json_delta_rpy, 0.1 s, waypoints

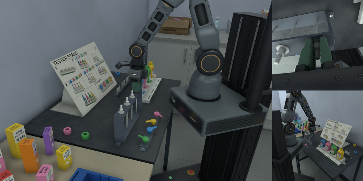R 334 -141 147, 0 0 -100, -58 -81 0, 13. Base. Camera 662 788 609, -30 -85 -44, -95 32 2

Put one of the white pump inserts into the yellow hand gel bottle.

{"arm": {"position": {"x": 0.0, "y": 0.0, "z": 40.0}, "rotation": {"roll": -0.5, "pitch": 0.0, "yaw": 0.1}, "grip": 0.08}, "base": {"forward": -0.1, "left": 0.0, "turn_left": 0.0}}
